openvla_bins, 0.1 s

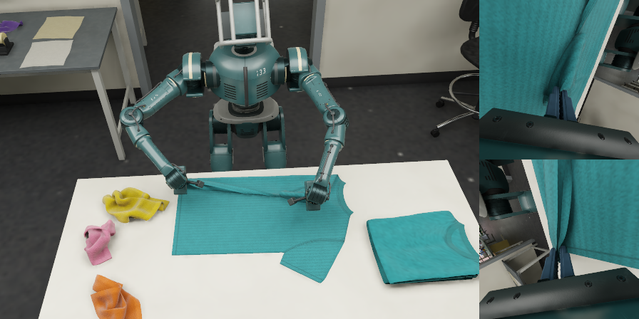R -232 90 1942, 1 8 100, 5 100 -8, 6. L 272 147 1848, 0 12 99, -5 -99 12, 3. Base. Camera 2281, -4 -70 -71

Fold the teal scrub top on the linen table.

128 127 130 128 128 128 17 128 127 132 128 128 128 2 128 128 128
